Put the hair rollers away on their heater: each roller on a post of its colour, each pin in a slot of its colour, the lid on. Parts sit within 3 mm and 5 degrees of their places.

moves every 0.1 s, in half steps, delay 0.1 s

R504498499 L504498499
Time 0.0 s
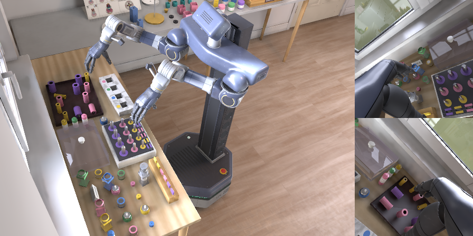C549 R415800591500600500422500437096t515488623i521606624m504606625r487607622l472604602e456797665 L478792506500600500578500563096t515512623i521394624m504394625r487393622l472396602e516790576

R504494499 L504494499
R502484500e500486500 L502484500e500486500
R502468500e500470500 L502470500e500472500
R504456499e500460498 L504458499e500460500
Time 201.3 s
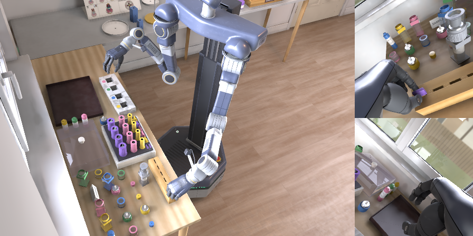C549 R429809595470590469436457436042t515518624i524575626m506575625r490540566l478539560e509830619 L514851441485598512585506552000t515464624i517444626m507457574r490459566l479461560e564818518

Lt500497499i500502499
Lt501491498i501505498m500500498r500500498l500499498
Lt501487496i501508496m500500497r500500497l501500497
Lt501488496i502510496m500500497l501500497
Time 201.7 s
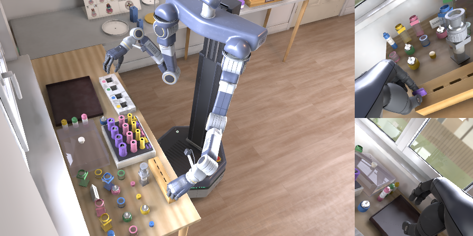C549 R429809595470590469436457436042t515518624i524575626m506575625r490540566l478539560e509830619 L514852441485598512585506552000t515463624i516445625m507457573r490459565l479461559e564818518

L500484502m500500497r500500497l501499497
L500458502m500500497r500500497l501500497
L501430504t501490497m500500497l500500498
L497412509i501511496m500500497r499500497l500500498
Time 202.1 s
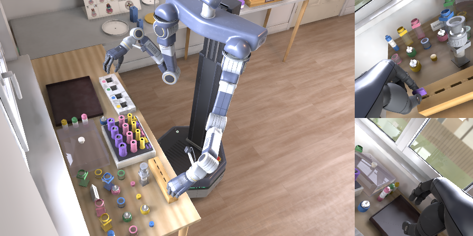C549 R429809595470590469436457436042t515518624i524575626m506575625r490540566l478539560e509830619 L514846441485598512585506552000t515462624i517445625m507456569r491459561l479461555e564818517

L489424530
L475458563498502502500m500500497r500500497l500499498
L465486588499502504500
L460496595499502504500i502510496m500500497r500499498l500499498
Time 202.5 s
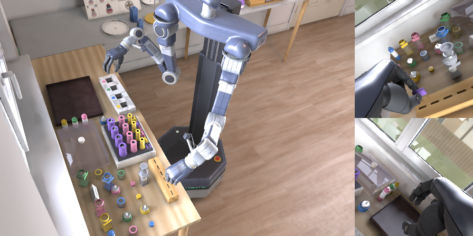C549 R429809595470590469436457436042t515518624i524575626m506575625r490540566l478539560e509830619 L510833450484598511586508551000t515463624i516446625m507456566r490460559l479460553e563818519

L460498595499500504500
L462500594499500504500
L462500594499502504500m500499498r500499499l500499499
L462498594499502504500
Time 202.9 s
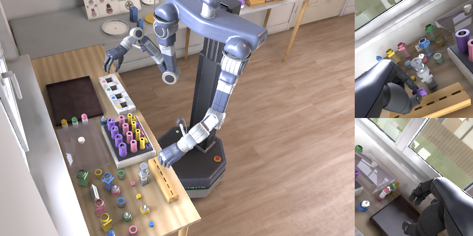C549 R429809595470590469436457436042t515518624i524575626m506575625r490540566l478539560e509830619 L501833470481598509585511551000t515463624i517446625m507456564r490459557l478459551e564825533

L462498594499502504500
L462498594r499499499
L462500594499500504500
L462500592499500504500
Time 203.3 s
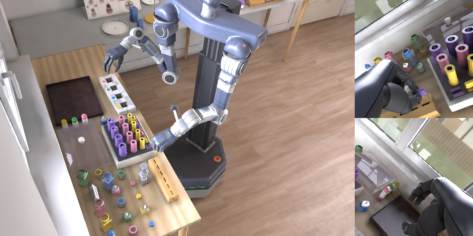C549 R428809595470590469436457436042t515518624i524575626m506575625r490540566l478539560e509830619 L493832491479597508585514550000t515463624i517446625m507455562r490458556l478458551e568829544

L469506577499502504500
L481520550
L490524526
hold
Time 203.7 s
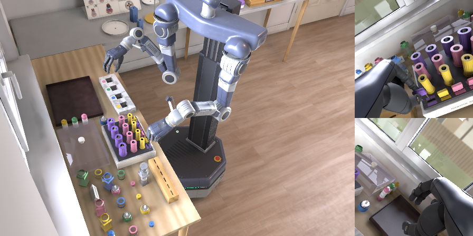C549 R428809596470590469436457436042t515518624i524575626m506575625r490540566l478539560e509830619 L487835505477597508585517549000t515463624i517446625m507455562r489457556l478458551e573831552

hold
L502498502
hold
L500504500500498502500
L493510497500496502500
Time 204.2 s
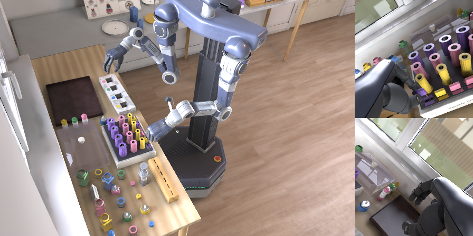C549 R428809595470590469436457436042t515518624i524575626m506575625r490540566l478539560e509830619 L486836506477597508585517549000t515463624i517446625m507455562r489457556l478458551e574831553

L493512497500494502500
L496508499
L500508500
L500510502
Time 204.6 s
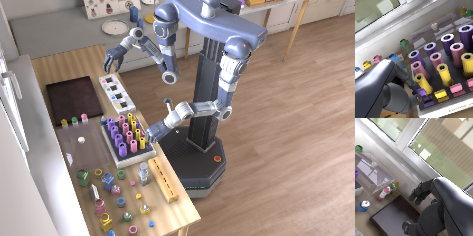C549 R428809595470590469436457436042t515518624i524575626m506575625r490540566l478539560e509830619 L485838505475597507584517552000t515463624i517446625m507455562r489457556l478458551e575831554

L500510502
hold
L502500500
hold
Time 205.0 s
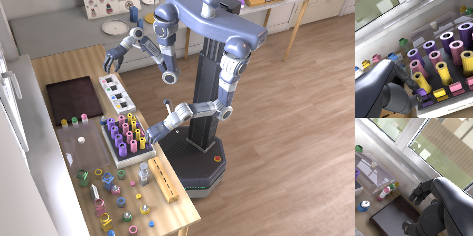C549 R428809595470590469436457436042t515518624i524575626m506575625r490540566l478539560e509830619 L485840505475597507584518552000t515463624i517446625m507455562r489457556l478458551e575831554

hold
L500508502497500505500
L500518502496500509500
L502522502491500518500
L502522502488500524500
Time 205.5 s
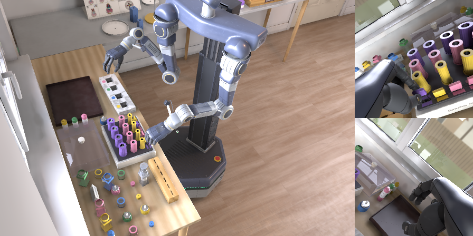C549 R428809595470590469436457436042t515518624i524575626m506575625r490540566l478539560e509830619 L484842505472596506583521552000t515463624i517446625m507455562r489457556l478458551e577831556

L502524502487500529500
L502526502485500531500
L504522501488500524500
L504516499491500518500
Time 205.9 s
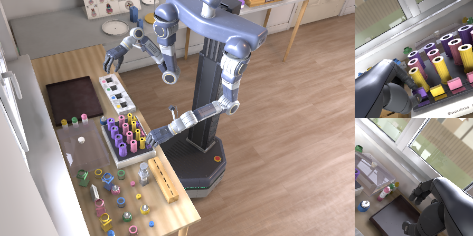C549 R429809595470590469436457436042t515518624i524575626m506575625r490540566l478539560e509830619 L484847505454588497577542548000t515462624i517444625m507455562r489457556l478458551e586831566

hold
L500502500499498504500
hold
hold
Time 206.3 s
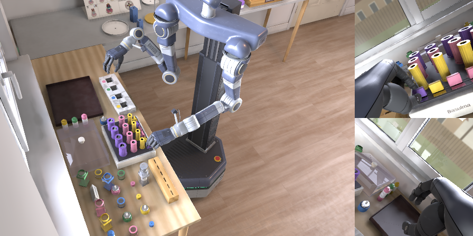C549 R429809595470590469436457436042t515518624i524575626m506575625r490540566l478539560e509830619 L484850505447584493573550547000t515462624i517444626m507455562r489457556l478458551e589830568

R493508473504498499500t500501500i500499500 Lt501493498i501509497
R483516440508496497500m501499500 L498492500t500498499i500503499
R475520417509494492500 L498468500500500500500t500501500i500499500
R471524406511494492500 L498442502501502496500t500502500i500498500
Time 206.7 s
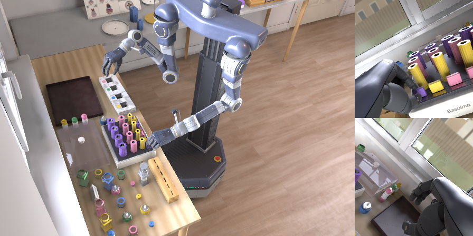C549 R427811589472591471437459434041t515519624i524574626m506575625r490540566l478539560e507831622 L484849505447584493573550547000t515462624i516443626m507455562r489457556l478458551e589830568

R468526400511492492500 L499434504507502484500t500503500i500497500
R469524398511492492500 L504438501513500473500t500503500i500497500
R469524396511494492500 L527444493511494472500
R471526396511494492500e384474509 L555450488506490477500t500502500i499498499m500501505r500500503l500501504
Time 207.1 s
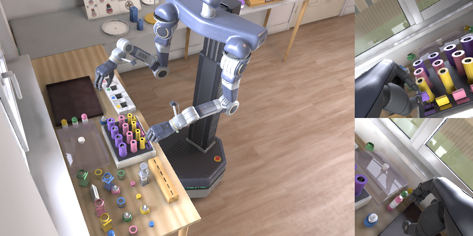C549 R420817568480595478438470427040t515519624i524574626m507574625r490540566l478539560e489831631 L484837505456590498578539549003t515466624i516440626m507455562r489457556l478458551e583831562

R471524397509492492500 L580458483500486488500i499498500m500501504r500501504l500501503
R470524400509492492500 L596466481493484495500t500502501m500501507r500502507l501502506
R471524397511492492500 L604470479491482497500r500501504l501501502
R471524396511492492500 L604472477492482499500r500499504l501502503
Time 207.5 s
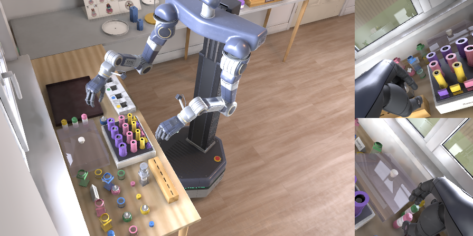C549 R413823545487598485441480422040t515519624i524574626m507574625r490540566l478539560e464824629 L500828501467594494576531557006t515468624i515437626m507457567r490459560l478460554e583831563

R469526396509494492500 L601472476490482500500m499500502r500500502l501501503
R469526398509494492500 L602470478490482500500m499500502r500500502
R469524398508492490500 L602470478492482499500m500500502
R470522402508492490500 L602472478492482499500m500500502r500501501
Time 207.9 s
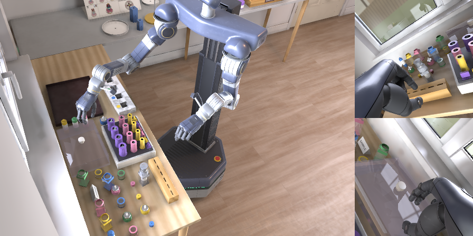C549 R407829523494600493444491417040t515519624i524574626m507574625r490540566l478539560e449812615 L523821496468593483568535565007t515469625i515437626m506457571r490459564l479462558e588829573

R475520417507494493500e472440426 L602472478489482498500m500500502r500501501l500499501
R483514440506496497500 L602470478489482498500m500500502
R490506469 L602470478492482499500r500500501
L598472480492482499500
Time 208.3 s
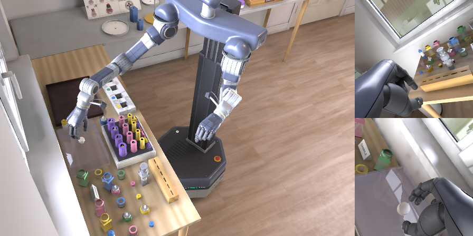C549 R402834505500600500448500414040t515519624i524574626m507574625r490540566l478539560e442800599 L545815490472592472559539571007t515469625i515437626m506457573r490460566l479461559e585828578

L582476483492486499500
L561482487494490499500
R500500502500500498500 L531490492498494498500
L510498498
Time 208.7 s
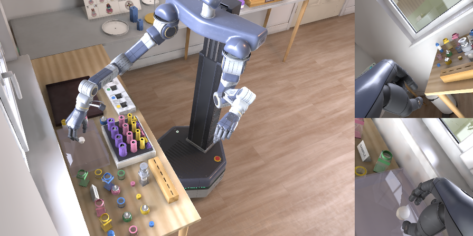C549 R401834504500600500448500414040t515519624i524574626m507574625r490540566l478539560e442799597 L563809485475590464551544574007t515469625i515437626m506457574r490460566l479461560e580830573

R502498502500500500500 L502500502
hold
hold
hold
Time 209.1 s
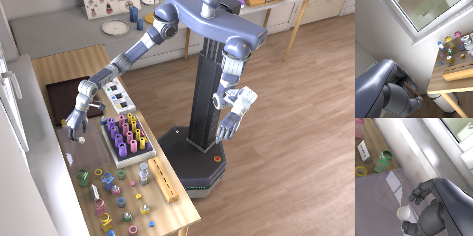C549 R401834503501600500448500414040t515519624i524574626m507574625r490540566l478539560e442799597 L564809485476590464550543575007t515469625i515437626m506457574r490460566l479461560e579830572

L500500502
hold
L500500502
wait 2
R500520500
R502540498500498500500
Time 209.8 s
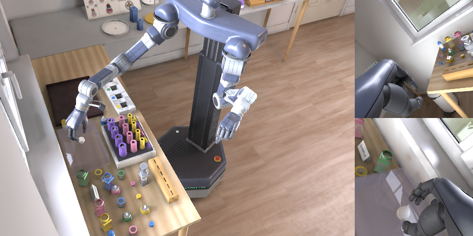C549 R401834504501600500448500414040t515519624i524574626m507574625r490540566l478539560e442799597 L564809485476590464550543575007t515469625i515437626m506457574r490460566l479461560e579830573

R502548500
R502540500
R502522502
R502506502
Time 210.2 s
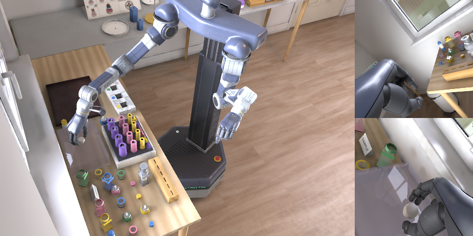C549 R401843503501600500449500414040t515519624i524574626m507574625r490540566l478539560e444801597 L563809485476590464550543575007t515469625i515437626m506457574r490460566l479461560e579830572

hold
Rt500504500i500495500m500496500
Rt500511500i500488500m500488500
Rt500511500i500487500
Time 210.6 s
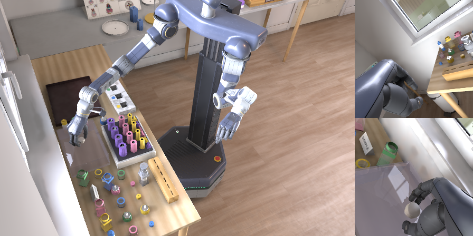C549 R401844503500600500449500414039t515520624i524574626m507574625r490540566l478539560e445802597 L564809485476590464550543575007t515469625i515437626m506457574r490460566l479461560e579830573

Rt500511500i500494500m500489500
Rt500498500i499496500m500495500
Rt501510497i499493498m499495498r500500499l501500499
Rt502522493i498487496m499491495r500500497l501500497
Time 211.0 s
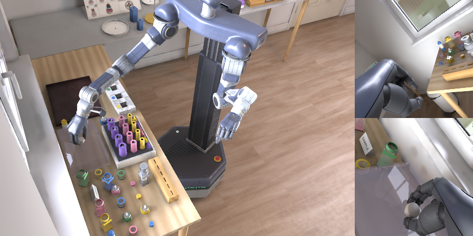C549 R401844503500600500449500414023t515525625i524564626m507563626r490540566l478539560e445802597 L564809485476590464550543575007t515469625i515437626m506457574r490460566l479461560e579830572

Rt503533487i497484494m499488493
R503496504r500500497l501500497
R509472504t504532488i497484494m499487494r500500497l501500497
R514440508i498483494
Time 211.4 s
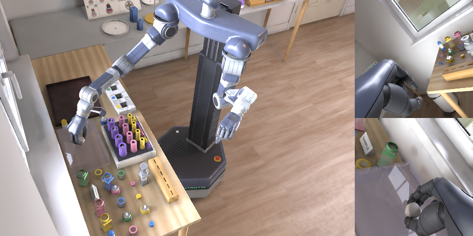C549 R402844503501600500449500414018t514529624i523563626m506560624r490540562l479539556e445802597 L563809485476590464550543575007t515469625i515437626m506457574r490460566l479461560e579830572

R520410511i498482494r500500497l500500498
R524392512t504530488r500500497l500500498e478474502
R529388513e475468498
R535392514r500501498l500501498e481470495
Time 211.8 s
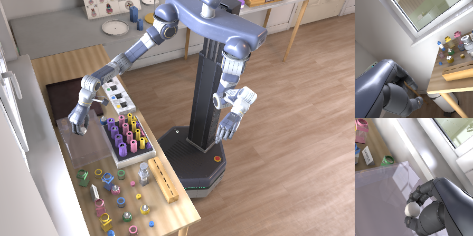C549 R406825505500600500449500414018t514529624i525563626m506561625r490540559l479539554e442800599 L563809485476590464550543575007t515469625i515437626m506457574r490460566l479461560e579830572

R548402518e487476494
R563414523e491484496 L502500502
R582438528500502500500r499501499l500501499
R597464529
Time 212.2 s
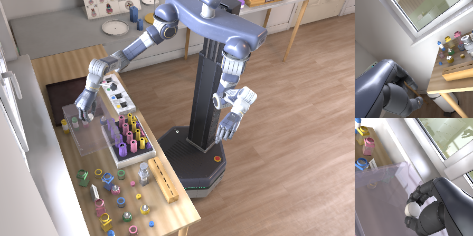C549 R417806510500600500449500414018t514529624i525563626m506561625r490541557l479540552e439795598 L563809485476590464550543575007t515469625i515437626m506457574r490460566l479461560e579830572

R605492528
R607512527r500501499l500501499
R604526526502502498500e525534506
R598532525e525532506
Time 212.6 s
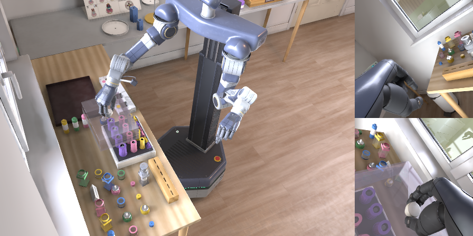C549 R439805515500600499448499415018t514529624i525563626m505561625r490542556l478541551e443801599 L564809485476590464550543575007t515469625i515437626m506457574r490460566l479461560e579830572

R581526522500502500500
R562518517
R534508510
hold
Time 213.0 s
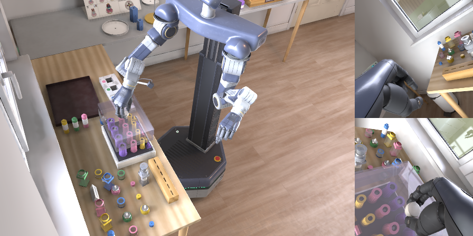C549 R455811520500600500447500415018t514529624i525563626m505561625r490542556l478542551e448807600 L564809485476590464550543575007t515469625i515437626m506457574r490460566l479461560e579830572

R500498500
hold
R500498502
R498502502497500496500
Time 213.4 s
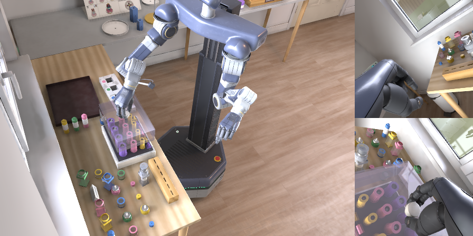C549 R456811519500600500447500415018t514529624i525563626m505561625r490542556l478542551e449808600 L564809485476590464550543575007t515469625i515437626m506457574r490460566l479461560e579830572

R496510501495502493500t505530488i496481493r500501500
R496526501495502495500
R498540502
R503548504
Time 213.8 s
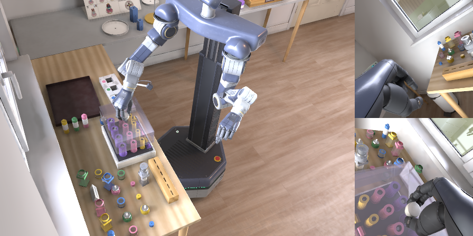C549 R455816519504600497446500416018t515529624i524563626m505561625r490543556l478542551e450811603 L564809485476590464550543575007t515469625i515437626m506457574r490460566l479461560e579830572

R502548502
R500542502
R500534502
R500518502e504506511
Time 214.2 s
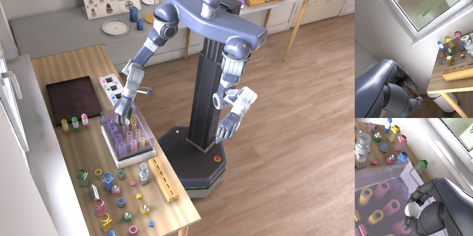C549 R455825519504600497446500416018t515529624i524563626m505561625r490543556l478542551e455816608 L564809485476590464550543575007t515469625i515437626m506457574r490460566l479461560e579830572

R502504502e497498505
hold
hold
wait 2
R500504502500500498500
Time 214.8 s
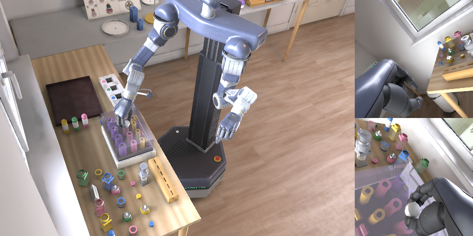C549 R455828519504600497446499416018t515529624i524563626m505561625r490543556l478542551e456817610 L564809485476590464550543575007t515469625i515437626m506457574r490460566l479461560e579830572

R503512504498498498500
R503516504
R502514502
R500508502
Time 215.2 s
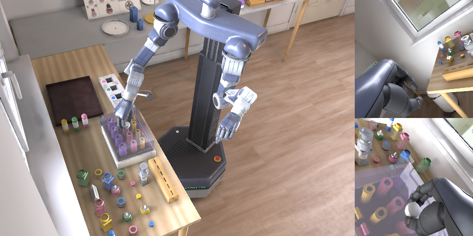C549 R455831519505600496447499415018t515529624i524563626m505561625r490543556l478542551e457818611 L564809485476590464550543575007t515469625i515437626m506457574r490460566l479461560e579830572

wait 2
R500500502t502516496i498490497m500494498
Rt499500500i500499500m500499500
Rt500498500i500502500m500502500
Rt500498500i500503500m500503500
Rt500497500i500504500m500504500
Rt500493500i500509500m500510500r500499502l500499501
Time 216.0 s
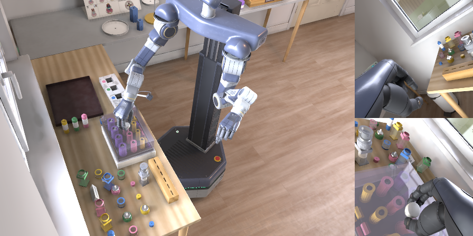C549 R455832519505600496447499415022t514527624i524565626m505562625r490543556l478542551e458819612 L564809485476590464550543575007t515469625i515437626m506457574r490460566l479461560e579830572

R502500502500500500500t500490500i499510499m501513500r500500504l501497503
Rt501491500i499509499m501512500r500499503l501498505
Rt501493500i500502499m501508500r500498506
Ri500499500r500498505l500500502
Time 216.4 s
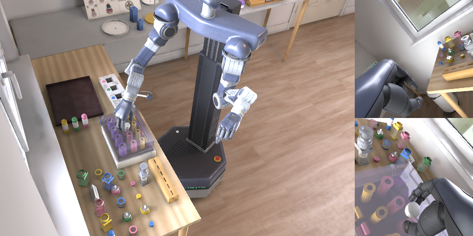C549 R455832519505600496447499415041t515519624i524575625m506574624r490542559l479539554e458819612 L564809485476590464550543575007t515469625i515437626m506457574r490460566l479461560e579830572

R500484502t500488500i500507501m501513500r500499505l500501503
R500458502t500481499i500513500m501520499r500500502
R497436515498500500500t500490500i500512500m500511500r500500502
R491426538492500503500t500498500m500501501l500500501
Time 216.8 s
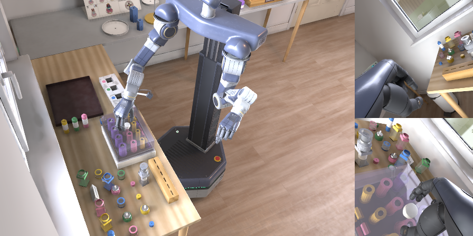C549 R455828519505600496447499415063t515507624i524582626m507588625r490540565l478540557e456817610 L564809485476590464550543575007t515469625i515437626m506457574r490460566l479461560e579830572

R483432566487500508500e492504536
R477452587485502509500t500503500l500499501e514522565
R473466598484502511500
R473472600484502511500
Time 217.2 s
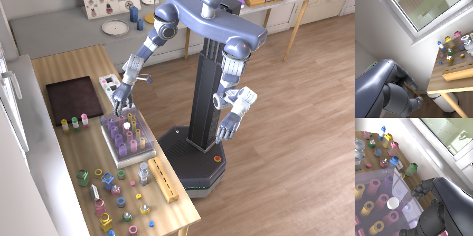C549 R452814532500599488447490416069t515504624i524588625m507589625r490540566l478540558e456818617 L564809485476590464550543575007t515469625i515437626m506457574r490460566l479461560e579830572

R477476587485500509500l501500501
R484480568489500508500
R489488543493500505500
R495494519
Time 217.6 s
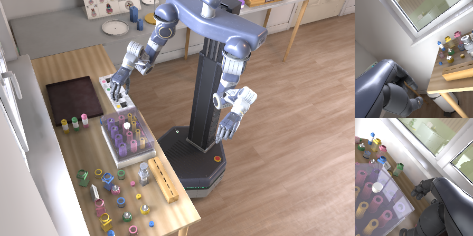C549 R446809550492597476447476419068t515505624i524588625m507589625r490540566l479539560e471826631 L564809485476590464550543575007t515469625i515437626m506457574r490460566l479461560e579830572

R499498504
hold
hold
hold
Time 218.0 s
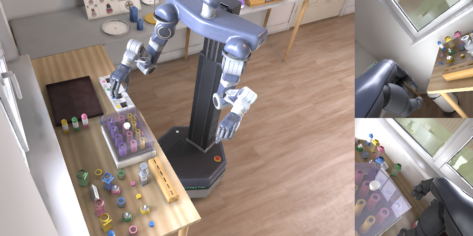C549 R445808552492597475447475419068t515505624i524588625m507589625r490540566l479539560e473827632 L564809485476590464550543575007t515469625i515437626m506457574r490460566l479461560e579830572

hold
hold
hold
hold
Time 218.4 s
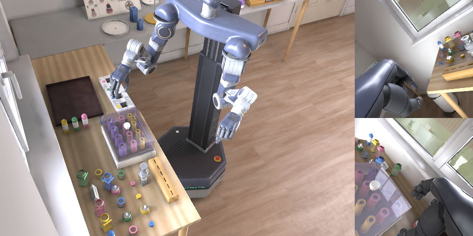C549 R446808552492597475447475419068t515505624i524588625m507589625r490540566l479539560e473827632 L564809485476590464550543575007t515469625i515437626m506457574r490460566l479461560e579830572

hold
hold
hold
hold
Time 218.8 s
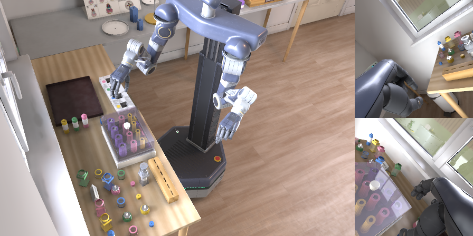C549 R445808552492597475447475419068t515505624i524588625m507589625r490540566l479539560e473827632 L564809485476590464550543575007t515469625i515437626m506457574r490460566l479461560e579830572

done
